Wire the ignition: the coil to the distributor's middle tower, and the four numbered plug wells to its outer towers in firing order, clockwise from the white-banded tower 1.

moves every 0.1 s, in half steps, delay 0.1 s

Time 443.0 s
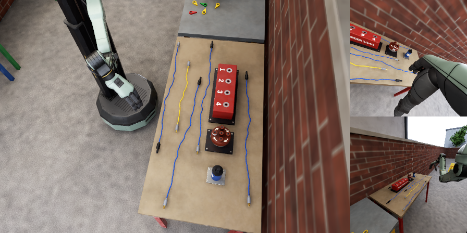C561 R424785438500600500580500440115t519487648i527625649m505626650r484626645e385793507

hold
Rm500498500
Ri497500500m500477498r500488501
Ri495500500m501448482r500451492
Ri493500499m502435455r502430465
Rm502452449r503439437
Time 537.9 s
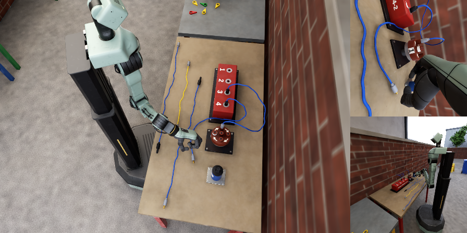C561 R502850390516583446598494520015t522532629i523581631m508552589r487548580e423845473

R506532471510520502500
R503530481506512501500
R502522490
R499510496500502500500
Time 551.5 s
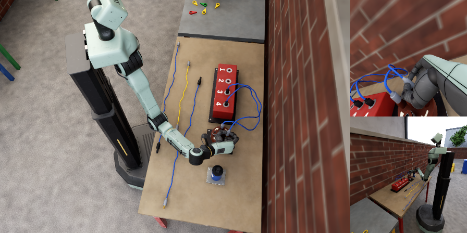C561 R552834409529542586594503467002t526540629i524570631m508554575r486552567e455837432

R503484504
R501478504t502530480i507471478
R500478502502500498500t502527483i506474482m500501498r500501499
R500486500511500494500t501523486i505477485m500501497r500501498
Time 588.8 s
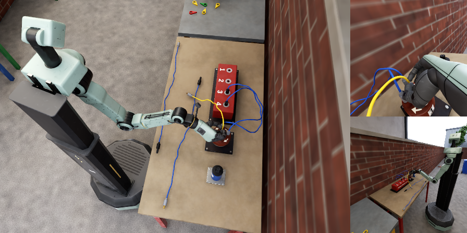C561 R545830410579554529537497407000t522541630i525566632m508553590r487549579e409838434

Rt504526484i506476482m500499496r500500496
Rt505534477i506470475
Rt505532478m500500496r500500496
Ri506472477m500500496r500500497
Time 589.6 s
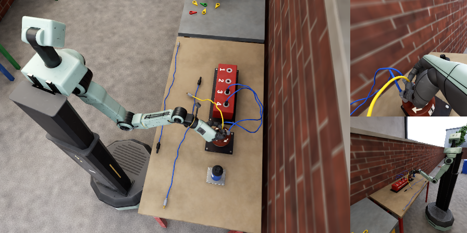C561 R545830411579554529537497407000t522544628i525564630m508552582r487549572e409838434

R502500500m500500496r500501497
R506502499
R506502501m500501498r500501498
R504504501
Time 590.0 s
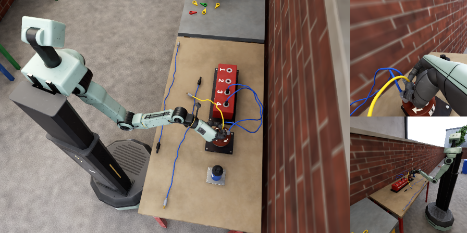C561 R546830411579554529537497407000t522544628i525564630m508552577r487550569e410838434

R504510501
R504516499m500501499r500501499
R504516499
hold
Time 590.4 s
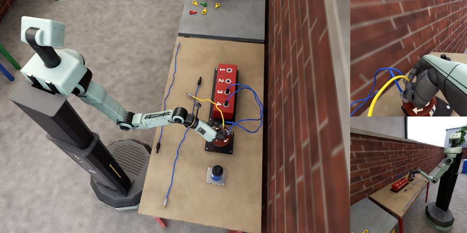C561 R546830411579554529537497407000t522544627i525564630m508553577r486551568e410838434

hold
R502502500
R500490500
R502490500
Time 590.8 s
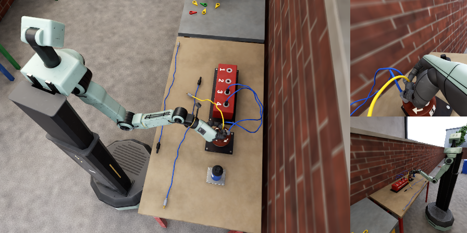C561 R546830411579554529537497407000t522544627i525564630m508554576r486552567e410838434

hold
Rt503528482i507473478
hold
hold
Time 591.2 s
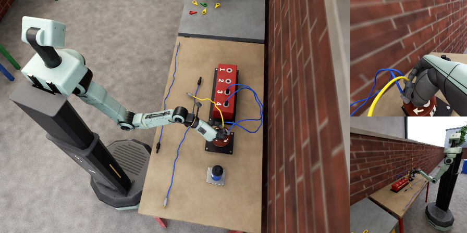C561 R546829411578555529537497407000t525548626i526561629m508554576r486552567e410838434

Rt503528481i507472477
Ri507472477
Rt501519488i504481485m500500502r500499503
Rt498501499i500501497m500499508r500497507
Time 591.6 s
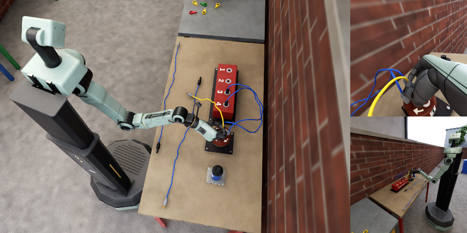C561 R546829411579554529537497407000t525549626i525562630m508554576r486552567e410838434

Rt498486502i498517500m500500510r500498508
Rt497483503i497520501m500500507r500499507
Rt498483503i497518501r500499506
R498500500t499492501i499507501m500499505
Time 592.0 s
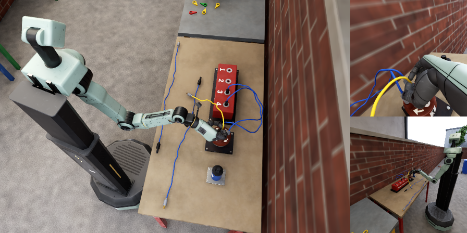C561 R546829411579554529537497407007t523538628i524575629m508553585r486549575e410838434

Rt500499500i500500501
Ri500497500r500500501
hold
R498500498t500501500
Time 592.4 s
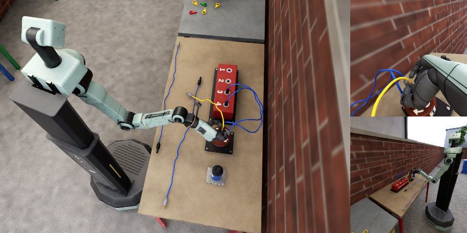C561 R546829411579554529537497407017t522531629i523581631m508552589r486548579e410838434

R487496496
R475490492
R459480496
R448466506
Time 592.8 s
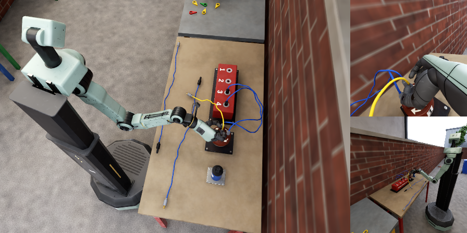C561 R543828410579555529537497407015t522532629i523580630m508552590r486548580e409838433

R434452518
R423442528498496500500
R425440539494486501500
R433444550490476503500
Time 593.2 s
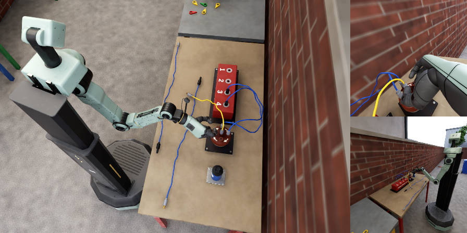C561 R532820412579554529537497407015t522532629i523580630m508552590r486548580e401841435

R448452556486468504500
R462464558484464504500
R475474560484464504500
R483480561484464504500
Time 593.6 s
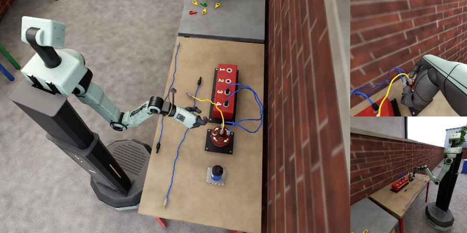C561 R517808425570560540556489418015t522532629i523580630m508552590r486548580e398842435

R487486561484462504500
R490492558484462502500
R492498558484464502500
R494500557486464504500
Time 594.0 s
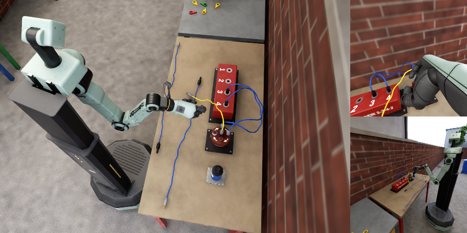C561 R513805438556567549576482438015t522532629i523580630m508552590r486548580e401841435

R494504557486464504500
R496508555484464504500
R496510553484464504500
R496512553484466504500
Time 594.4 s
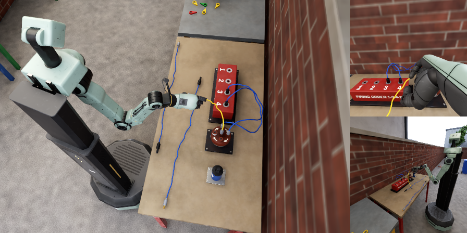C561 R511806451540574553590478462015t522532629i523580630m508552590r486548580e406840435

R497514551486466504500
R497518549486464504500
R497522547484464504500
R497524547484466504500
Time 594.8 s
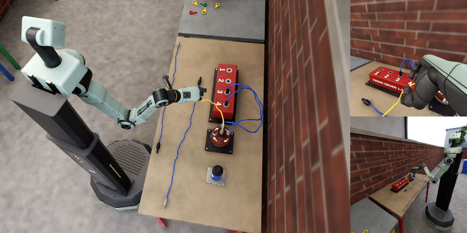C561 R509810462524582553597478490015t522532629i523580630m508552590r486548580e411838436

R497528545484466504500
R498530543484466502500
R500534540486466502500
R500538538486466504500
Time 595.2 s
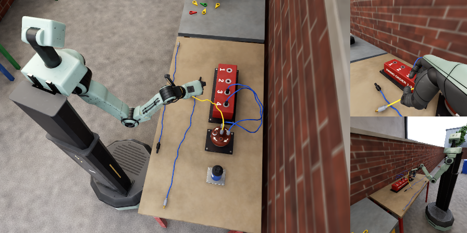C561 R508816471510588547597481515015t522532629i523580630m508552590r486548580e416835438

R499542536484466504500
R499548536484466504500
R503556534484466502500
R503564532484466502500
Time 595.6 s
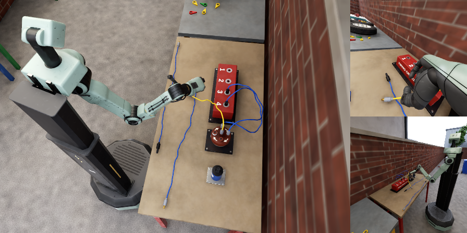C561 R508826480495593536588488545015t522532629i523580630m508552590r486548580e420833441

R502578528486468504500
R502588526488470504500
R503588518492480501500
R501578510496492499500
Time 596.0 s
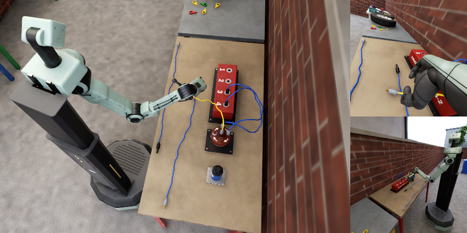C561 R508844486484596523574496567015t522532629i523580630m508552590r486548580e422832443

R501560504
R498538500
R500520500
R500508500
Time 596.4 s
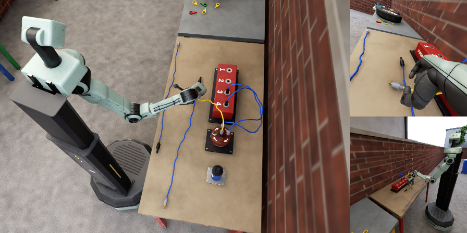C561 R508857487484597520572497570015t522532629i523580630m508552590r486548580e419834444

R500502500
hold
hold
R493504505493500495500
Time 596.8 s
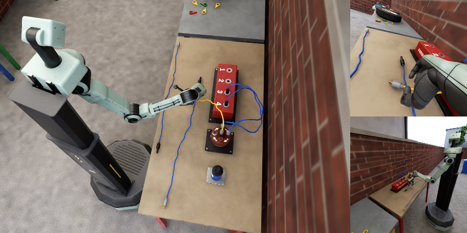C561 R508858487484597520572497569015t522532629i523580630m508552590r486548580e418834444

R486510512486500488500
R482516517482500485500
R482518517481500483500
R484528515484500484500
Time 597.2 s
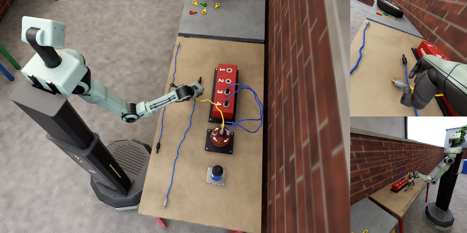C561 R506861489493599510572498570015t522532629i523580630m508552590r486548580e414836446

R488534512488500488500
R493530507493500493500
R497520505
R498510502
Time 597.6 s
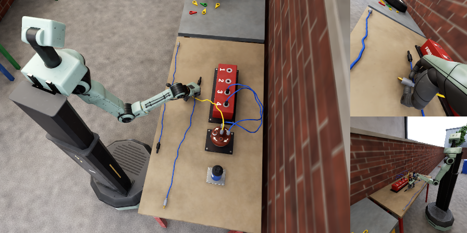C561 R504867491500600502572498570015t522532629i523580630m508552590r486548580e406839447

hold
hold
hold
hold
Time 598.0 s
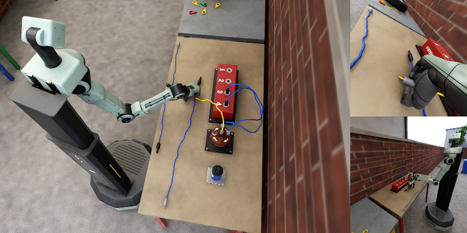C561 R503868491500600502572498570015t522532629i523580630m508552590r486548580e406839447

hold
Rt500503499i500497500
Rt500504499i500495500
Rt500504500
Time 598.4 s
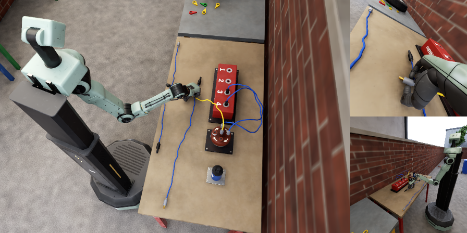C561 R503868491500600502572498570013t522533629i523579630m508552590r486548580e406839447

Rt500503500i501495500
Ri501495500
Rt500502500i501495500
Rt500502500i500498500
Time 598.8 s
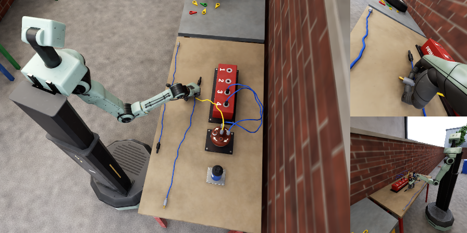C561 R503868491500600502572498570007t522537629i524573631m508552590r486548580e406839447

Rt501504498i501495497m500500499r500500499
Rt502517491i503484490m500500497r500500497
Rt504527484i506474482m500499496r500500496
R500492500t504529482i506473481m500500496
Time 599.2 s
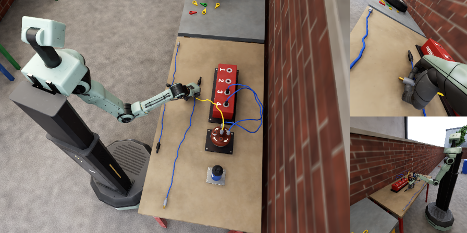C561 R503868491500600502572498570003t522539627i524571629m508552588r486548578e406839447

R500482500t504530482i506472481m500500496r500500497
R502468490m500500496r500500497
R506456473497502496500t505529483m500500496r500500497
R511448452491502491500i506471480m500500496r500501497
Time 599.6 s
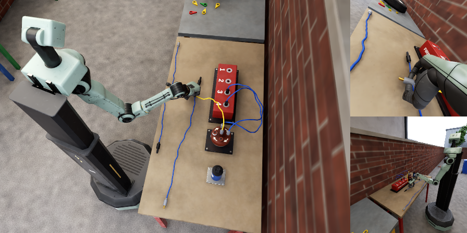C561 R504863490501600502572498570001t521541627i525571630m508552583r486548574e407839447

R514446431482504487500m500500496r500501497
R518450414477506483500
R519456410475506483500m500501497r500501497
R519458408475506483500
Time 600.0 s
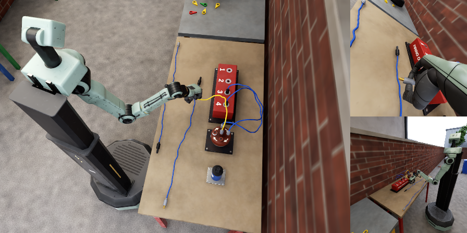C561 R508852473512599489574499567001t521541627i525571630m508552578r486549571e408839445

R521460408475508481500
R520464406475508481500m500501499r500502498
R520466406475506481500
R520466406475506481500
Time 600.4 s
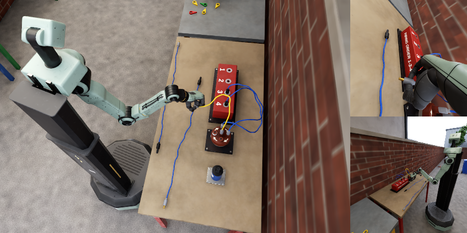C561 R513843452524593471577500564002t521541627i525571630m508554576r486551568e409838442

R520470404475506481500
R520470404475506481500t506530482i507470479
R520472404477506481500
R522472404477508481500
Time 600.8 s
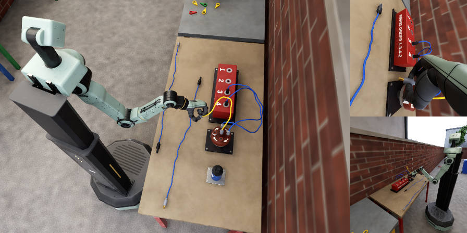C561 R518836430535582454580500560002t521541627i524571630m508554576r486552567e408839438

R522472404475508481500
R522474406475506481500
R522476406477506481500
R522478402477506481500
